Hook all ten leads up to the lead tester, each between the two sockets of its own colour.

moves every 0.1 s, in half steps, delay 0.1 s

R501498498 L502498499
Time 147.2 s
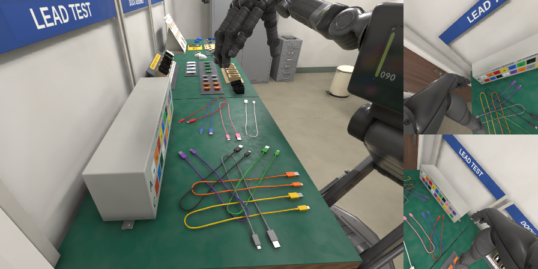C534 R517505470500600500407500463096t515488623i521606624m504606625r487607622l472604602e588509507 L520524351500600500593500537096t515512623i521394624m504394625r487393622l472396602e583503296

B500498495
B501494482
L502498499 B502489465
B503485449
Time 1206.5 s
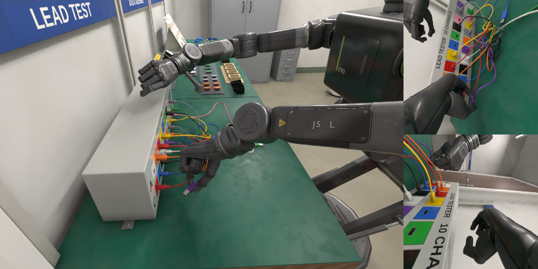C534 R454560389417543464520463409006t517532606i518562608m506543574r490540566l479539559e543547482 L493594338468590470568500427002t514465624i516441625m507455563r490457556l478459551e582524288

R495504606500502494500e519506563 L524456532490524514500
R495506608500502494500 L524458532491524513500
R493508609502502493500 L523464533493526511500
R493508609502502493500 L518470532494528508500
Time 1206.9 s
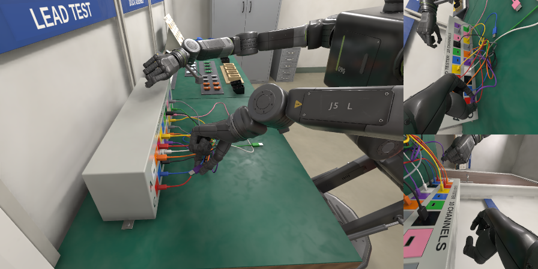C534 R453561410419547465517462409006t517532606i518562608m506543574r490540566l479539559e547548495 L497585344455584471555501416002t514465624i516441625m507455563r490457556l478459551e585522286

R495508608502502493500e523506549 L514476533497528505500
R495508608500504494500e522502546 L510480533499528502500
R495506608500504494500 L510482534499528502500
R493504609500502494500 L510480533499528502500
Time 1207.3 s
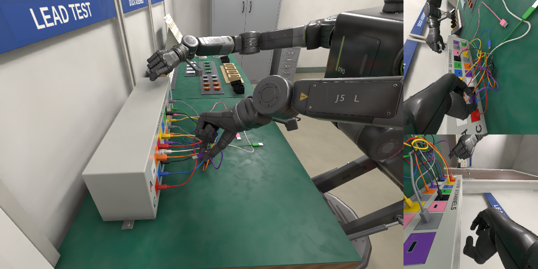C534 R452563432420551467514462408006t517532606i518562608m506543574r490540566l479539559e552549505 L499581351447582479537500407002t514465624i516441625m507455563r490457556l478459551e587519286

R495508606502502493500 L512484532501528502500
R494506604502502493500e513496523 L510482533501530504500
R495508600500502494500e513492521 L510482533501530504500
R496504589500502494500 L510482533499530502500
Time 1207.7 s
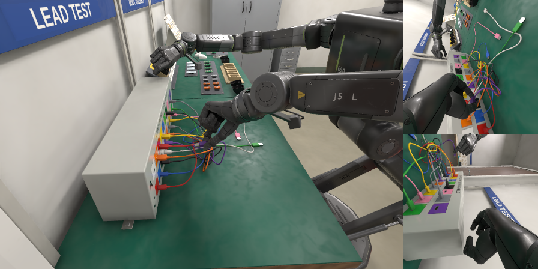C534 R450565453422555469511463408006t517532606i518562608m506543574r490540566l479539559e556550512 L501578358442581490518501402002t514465624i516441625m507455563r490457556l478459551e586517287

R498504570 L512482532499530502500
R500500548501502498500 L512482532499528502500e487506506
R501500525 L509484531501528504500e489508505
L508484533501530504500e482514510
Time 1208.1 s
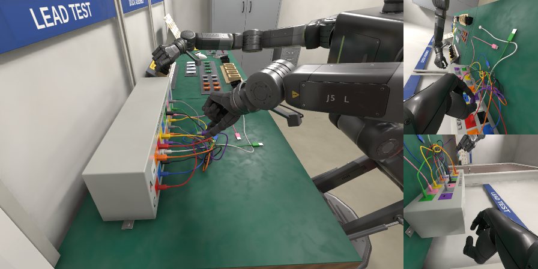C534 R449567466424557470509462408006t517532606i518562608m506543574r490540566l479539559e558549514 L503575365440580501499500400002t514465624i516441625m507455563r490457556l478459551e584519288

L507488536501530502500
L505490538500530500500
L503492543500528500500
L501494544500528500500
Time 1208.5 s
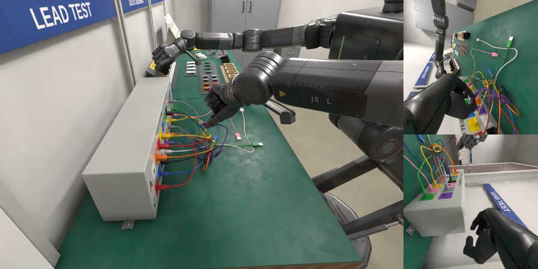C534 R449567466424557470508463408006t517532606i518562608m506543574r490540566l479539559e558549515 L504572373441579514478501402002t514465624i516441625m507455563r490457556l478459551e581521290

R502498501 L499496546500530500500
L499496544501530502500
L499496544501528502500
L499494544500528500500e461506537
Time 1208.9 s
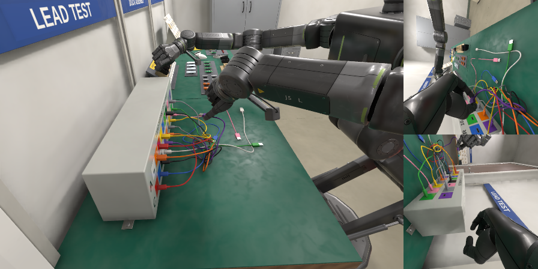C534 R449567466424557470508463408006t517532606i518562608m506543574r490540566l479539559e558549515 L503572382444579526459500409002t514465624i516441625m507455563r490457556l478459551e574525295

L499494546500528500500
L498496549500528500500
L497500557500528500500
L493500567500528500500
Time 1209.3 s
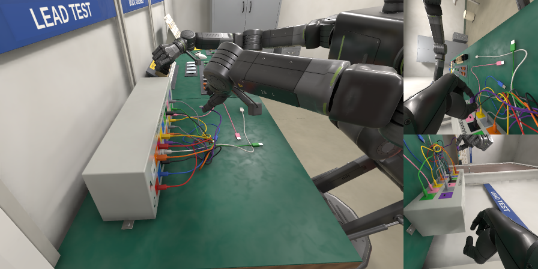C534 R449567466424557470508463408006t517532606i518562608m506543574r490540566l479539559e558549515 L503572392450579536442500418002t514465624i516441625m507455563r490457556l478459551e566527302

L492500578501526502500e450506569
L493502575501522502500
L496502564498518501500
L497500547500512500500
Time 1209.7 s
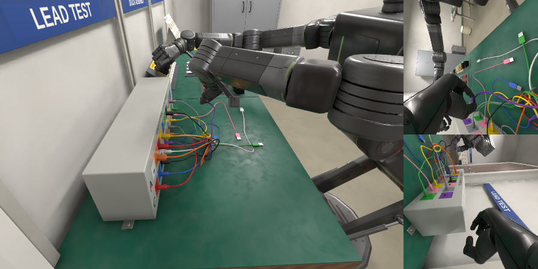C534 R449567467424557470508463408006t517532606i518562608m506543574r490540566l479539559e558549515 L501572407457579544429500430002t513465624i516441625m507455563r490457556l478459551e557529314

L499498523500506500500
hold
L502498499
hold
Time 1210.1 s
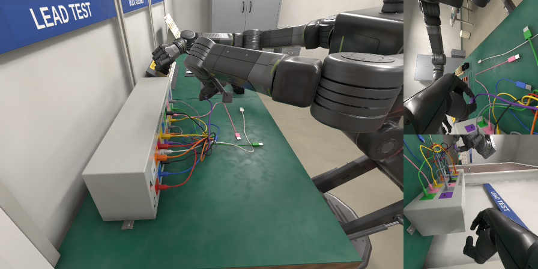C534 R449567467424557470508463408006t517532606i518562608m506543574r490540566l479539559e558549515 L501573412459579545426500433002t513465624i517441625m507455563r490457556l478459551e554530321

hold
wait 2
L503498497t507471488
R503496495 L503498495
R502496493 L502498493
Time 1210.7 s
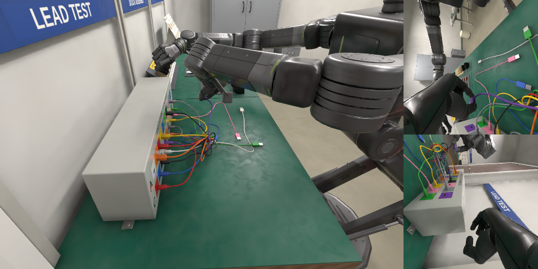C534 R449567467424557470508463408006t517532606i518562608m506543574r490540566l479539559e558549515 L501573412459579545426500433002t514465624i516441625m507455563r490457556l478459551e554530321

hold
hold
hold
R502498499 L498502520500504500500
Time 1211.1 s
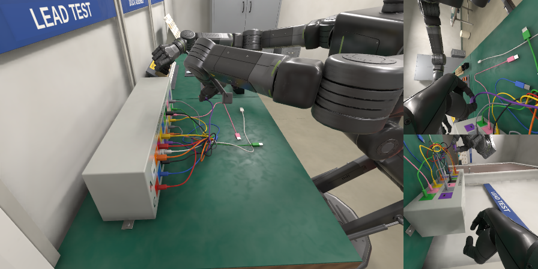C534 R449567466424557470508463408006t517532606i518562608m506543574r490540566l479539559e558549515 L501573411459579545426500433002t514465624i516441625m507455563r490457556l478459551e554530320

L493506540500510500500e482506545
L490510551500512500500e476506559
L488508552501510502500
L490510551501508502500
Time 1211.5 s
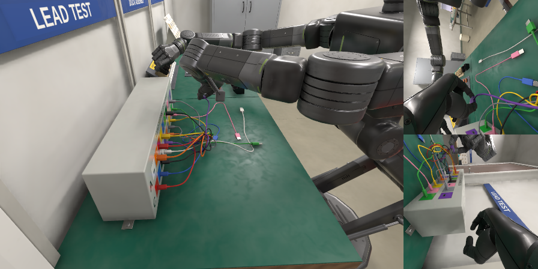C534 R449567466424557470508462408006t517532606i518562608m506543574r490540566l479539559e558549514 L499574419462579548422500437002t514465624i517441625m507455563r490457556l478459551e551531327

L491506553500508500500
L491508553500508500500
L490508551500506500500
L491506545501506502500e491504559
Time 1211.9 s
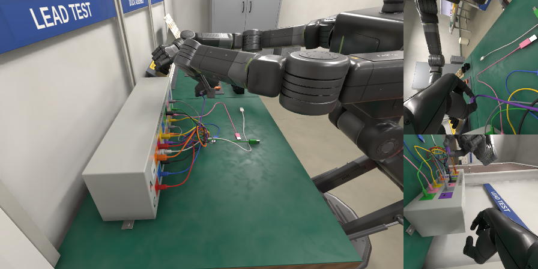C534 R449567466424557470508463408006t517532606i518562608m506543574r490540566l479539559e558549514 L497577430465579550419500442002t514465624i517441625m507455563r490457556l478459551e547533339

L493504538
L498500521
L502498508500500500500
R503496497
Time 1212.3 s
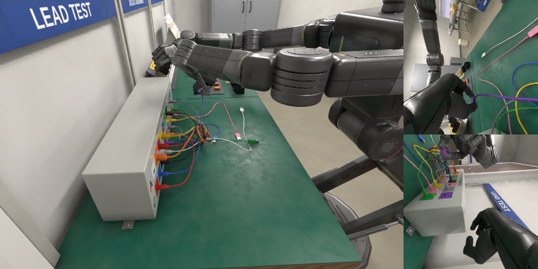C534 R449567466424557470508462408006t517532606i518562608m506543574r490540566l479539559e558549515 L495578436465579551417500444002t514465624i517441625m507455563r490457556l478459551e546534348

hold
L502498499
hold
hold
hold
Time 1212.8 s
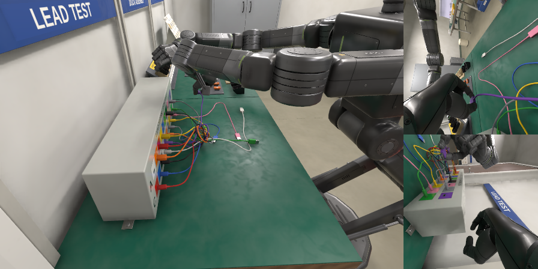C534 R449567466424557470508463408006t517532606i518562608m506543574r490540566l479539559e558549515 L495578436466579551417500444002t514465624i517441625m507455563r490457556l478459551e546534349

L501500510
L499502523502504501500
L499504532
L499504532502504501500
L499502532502504501500
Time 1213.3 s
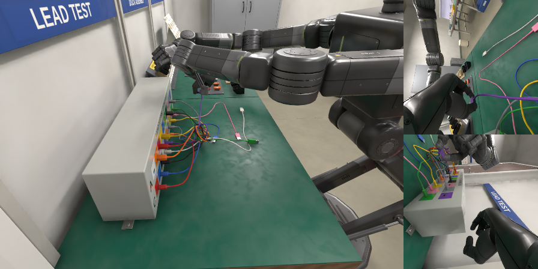C534 R449567466424557470508463408006t517532606i518562608m506543574r490540566l479539559e558549515 L494579440466578552416500445002t514465624i517441625m507455563r490457556l478459551e546535353

L499502532502504501500
L499504530501504502500
L500504529501504502500
L500504529502504501500
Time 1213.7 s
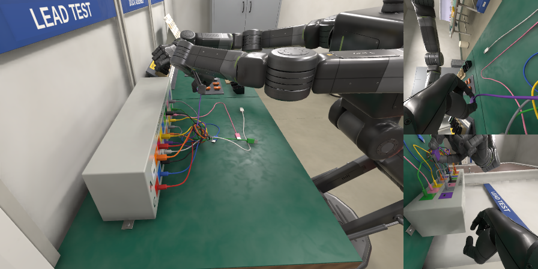C534 R449567466424557470508463408006t517532606i518562608m506543574r490540566l479539559e558549515 L494580447467578554415500448002t514465624i517441625m507455563r490457556l478459551e546537362

L501502525
L500500515501502502500
hold
hold
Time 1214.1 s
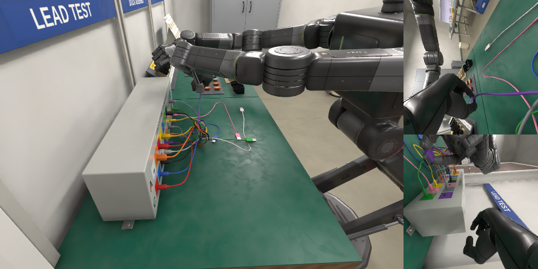C534 R449567466424557470508463408006t517532606i518562608m506543574r490540566l479539559e558549515 L493581452468577555414501449002t514465624i517441625m507455563r490457556l478459551e547538369

hold
hold
hold
L501500498500490500500t506470487
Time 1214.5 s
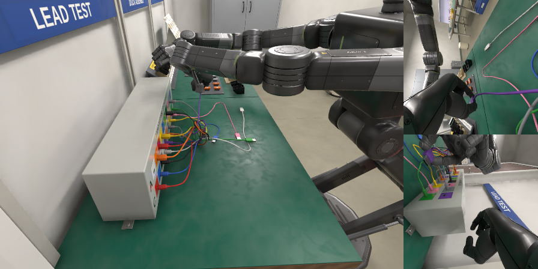C534 R449567466424557470508463408006t517532606i518562608m506543574r490540566l479539559e558549515 L493581452468577555413500450002t514465624i517441625m507455563r490457556l478459551e547538369

L496502495500480500500
L491504492499470498500
L489504493499466498500
L488506493499464498500
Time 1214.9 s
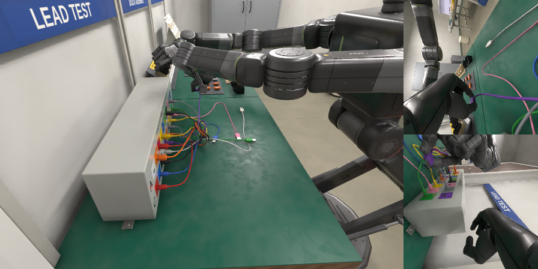C534 R449567466424557470508463408006t517532606i518562608m506543574r490540566l479539559e558549515 L492581451462577551420500440002t514465624i517441625m507455563r490457556l478459551e546538364

L487506491499462498500
L487504491499462498500
L487504491499462498500
L487504491499462498500
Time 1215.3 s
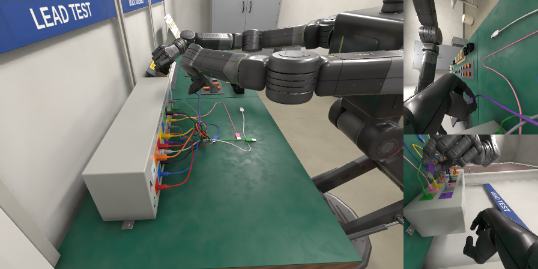C534 R449567466424557470508462408006t517532606i518562608m506543574r490540566l479539559e558549515 L488583449452579539438501422002t514465624i517441625m507455563r490457556l478459551e546537356

L487504491499464498500
L489502491502468499500
L489500491502472499500e501472498
L489498491504474499500e502470499
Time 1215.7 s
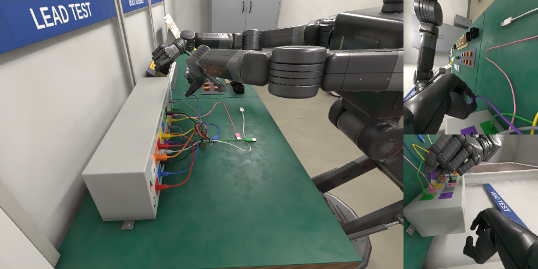C534 R449567466424557470508462408006t517532606i518562608m506543574r490540566l479539559e558549515 L485584448445579526458501409002t514465624i517441625m507455563r490457556l478459551e546532353

L489496491504476501500
L489498491506476500500
L486494490507476502500
L488494489506476500500
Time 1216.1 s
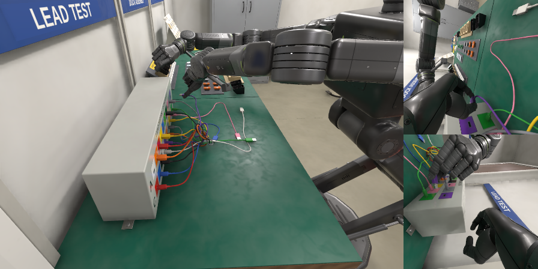C534 R449567466424557470508462408006t517532606i518562608m506543574r490540566l479539559e558549514 L482584446441579518475504403002t514465624i517441625m507455563r490457556l478459551e546526353

L489496491504476501500
L489496491504474501500
L489496491507474502500
L489494491507476502500
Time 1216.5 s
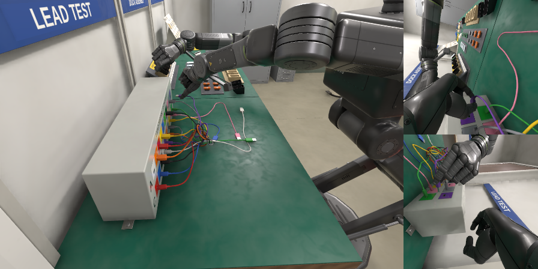C534 R449567466424557470508463408006t517532606i518562608m506543574r490540566l479539559e558549514 L479584444439578511491507401002t514465624i517441625m507455563r490457556l478459551e547517356

L491496490506476500500
L491494492504480501500
L493494492504484501500
L496496493502490501500
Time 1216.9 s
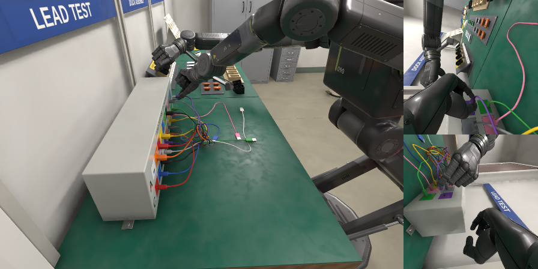C534 R449567466424557470508462408006t517532606i518562608m506543574r490540566l479539559e558549514 L477584442437577505507512401002t514465624i517441625m507455563r490457556l478459551e552505368

hold
hold
hold
hold
hold
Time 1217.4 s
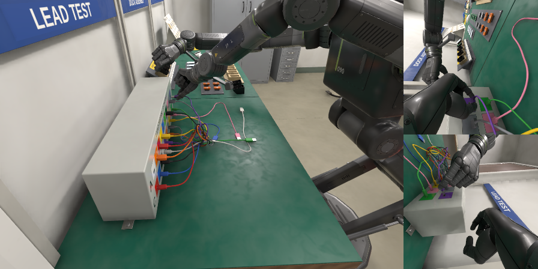C534 R449567466424557470508463408006t517532606i518562608m506543574r490540566l479539559e558549514 L476583442436577503511513401002t514465624i517441625m507455563r490457556l478459551e553502372

L502496499496500501500
L501496502494500502500
L499496502
L498498501
L498498499
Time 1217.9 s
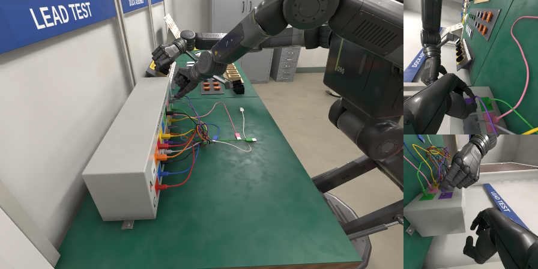C534 R449567466424557470508462408006t517532606i518562608m506543574r490540566l479539559e558549514 L475583442436577501511510401002t514465624i517441625m507455563r490457556l478459551e554502373

L497498497
hold
L499498498
L498498499
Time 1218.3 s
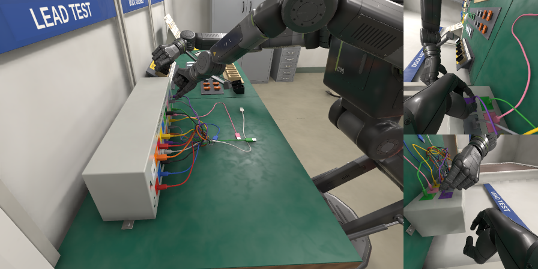C534 R449567466424557470508463408006t517532606i518562608m506543574r490540566l479539559e558549514 L474583442436577501511510401002t514465624i517441625m507455563r490457556l478459551e553503372

L498498499
hold
hold
hold
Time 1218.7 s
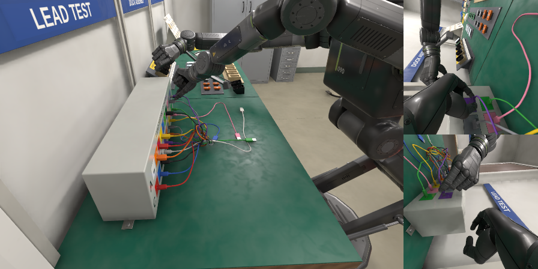C534 R449567466424557470508463408006t517532606i518562608m506543574r490540566l479539559e558549514 L474583442436577501511510401002t514465624i517441625m507455563r490457556l478459551e553504372

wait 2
L497496497
L495498497
L493498498
L493498496501500502500
L491498497
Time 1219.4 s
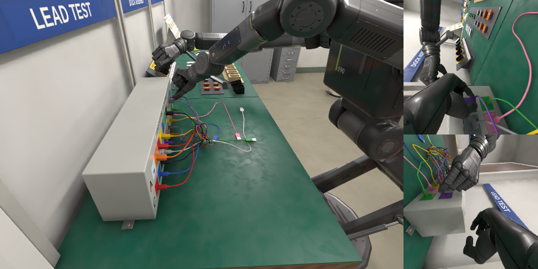C534 R449567466424557470508463408006t517532606i518562608m506543574r490540566l479539559e558549514 L473584442436577501511510401002t515465624i517441625m507455563r490457556l478459551e552506371

L491498497
L489498497
L488496495
L486496496
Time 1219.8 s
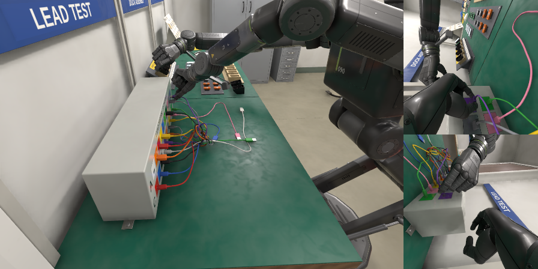C534 R449567466423557470508463408006t517532606i518562608m506543574r490540566l479539559e557549514 L473584442436577501510510401002t516466624i517441625m507455563r490457556l478459551e551507370

hold
L488496495
Lt501469486
hold
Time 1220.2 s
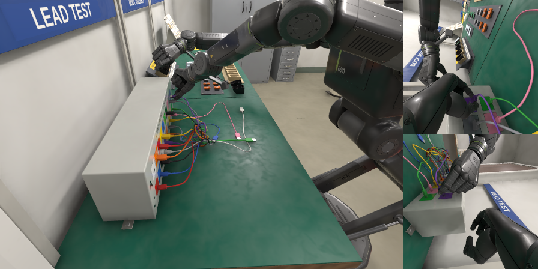C534 R449567466424557470508463408006t517532606i518562608m506543574r490540566l479539559e557549514 L472584443436577501510510401002t518466624i517441625m507455563r490457556l478459551e551508370

hold
hold
L496494493
L498494492
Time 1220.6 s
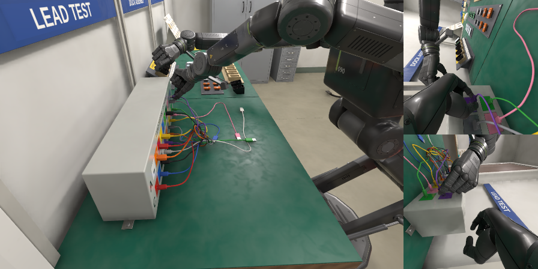C534 R449567466424557470508463408006t517532606i518562608m506543574r490540566l479539559e557549514 L472584442436577501510510401002t518465624i517441625m507455563r490457556l478459551e551509369

L500492494
L500492494t500470487
L501492496
L501492496
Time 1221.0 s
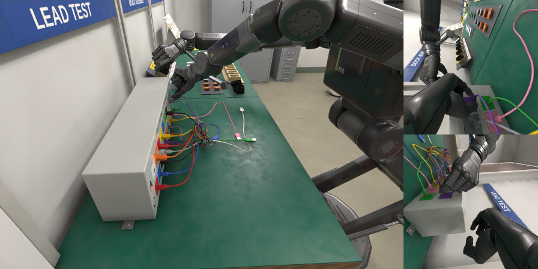C534 R449567466424557470508462408006t517532606i518562608m506543574r490540566l479539559e557549514 L472584442436577501510510401002t516465624i517441625m507455563r490457556l478459551e551507370

L499492496
hold
hold
hold
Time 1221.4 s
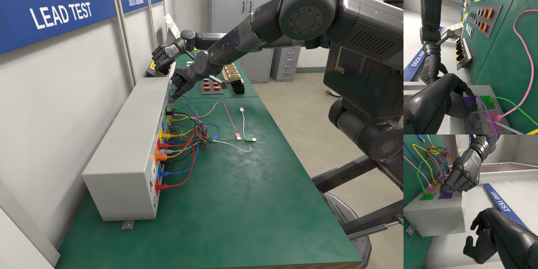C534 R449567466424557470508463408006t517532606i518562608m506543574r490540566l479539559e557549514 L472583442436577501511510401002t515465624i517441625m507455563r490457556l478459551e551506370

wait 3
L497494497
L494496495
L493496496
L491496497
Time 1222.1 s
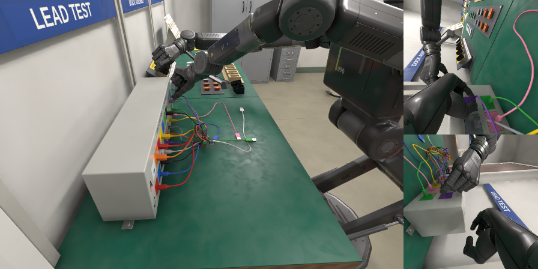C534 R449567466424557470508463408006t517532606i518562608m506543574r490540566l479539559e558549514 L472583442436577501511510401002t515465624i517441625m507455563r490457556l478459551e551507369

L491494497
L490494495
L490494495
L490496495
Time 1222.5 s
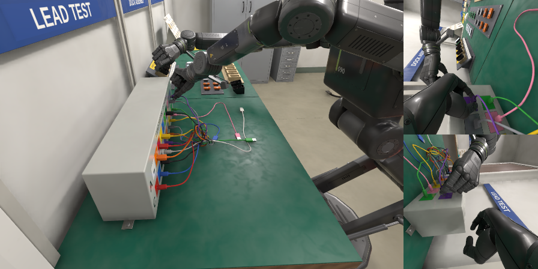C534 R449567466423557470508463408006t517532606i518562608m506543574r490540566l479539559e557549514 L472583442436577501510510401002t516465624i517441625m507455563r490457556l478459551e551508369

hold
L490494495
hold
hold
hold
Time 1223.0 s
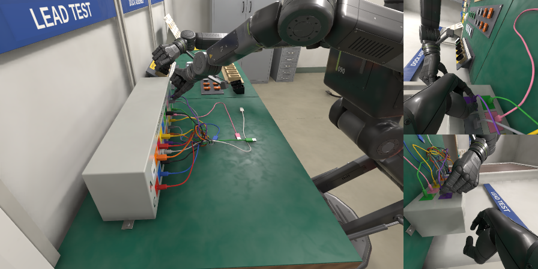C534 R449567466423557470508463408006t517532606i518562608m506543574r490540566l479539559e557549514 L472583442436577501510510401002t516465624i517441625m507455563r490457556l478459551e550509368

L497496497t500484495i502515495
L502496499t499500500i500501500
Lt500501500i500499500
Lt500501500i499498500
L501498498t500501499
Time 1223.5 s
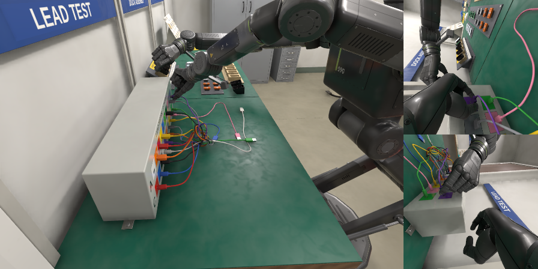C534 R449567466424557470508462408006t517532606i518562608m506543574r490540566l479539559e557549514 L472583442436577501511510401005t516468625i517440626m507455563r490457556l478459551e551507370

Lt500501500i500497500
L508498500496502499500t500505500i500495500m500501504r500502504l500500502
L513498500494504500500t499505500i499496500r500501503l500501503
L518498499489506499500t500502500m500500506r500502507l501502506
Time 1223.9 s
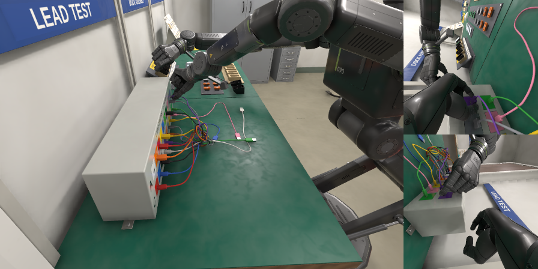C534 R449567466424557470508463408006t517532606i518562608m506543574r490540566l479539559e558549514 L472583442436577501510510401010t516470625i516436626m507456564r490457557l478459551e551507370

L523496499489506499500m500500504r500500504
L523496499489508499500t500499500r500500504l500500503
L523498499492508500500m500500502r500500502l500500502e495504491
L518500497m499500502r500500502e498500494
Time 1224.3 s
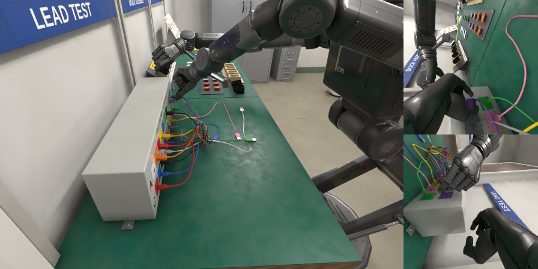C534 R449567466424557470508462408006t517532606i518562608m506543574r490540566l479539559e558549514 L475583442436577498506502400013t515473625i515434626m507456570r490458563l479460557e552505370

L512498498e499500498
Lm500500502r500501501l501500501e499502498
Lm500500502r500501501
Lm500500502
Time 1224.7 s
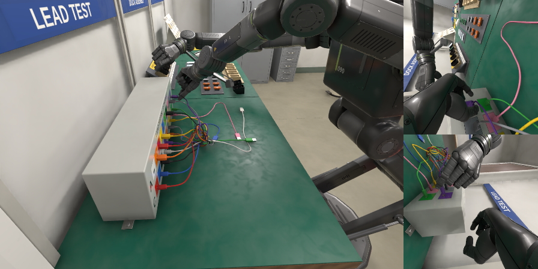C534 R449567466424557470508463408006t517532606i518562608m506543574r490540566l479539559e558549514 L478584442436577498504500400012t515472625i515434626m506456572r490459565l479461559e552505369

L503498497498500501500m500500502
Lr500500501
L504496499500500500500
hold
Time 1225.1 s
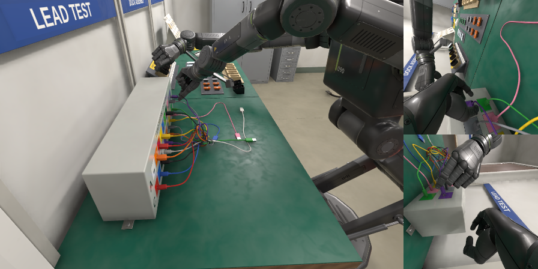C534 R449567466424557470508463408006t517532606i518562608m506543574r490540566l479539559e558549514 L477584442436577497504500400012t515472625i515434626m506457574r490460566l479461559e552505369

L503498497
hold
Lt499494500i500506500
L505496494
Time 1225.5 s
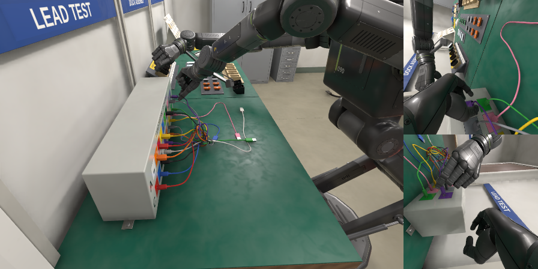C534 R449567466424557470508463408006t517532606i518562608m506543574r490540566l479539559e558549514 L477584442436577498504500400012t515472625i515434626m506457574r490460566l479461559e552505369

Lt500494500i501507500
L505498494t500494500i500507500
Lt500495500i500506500
Lt500494499i501507499
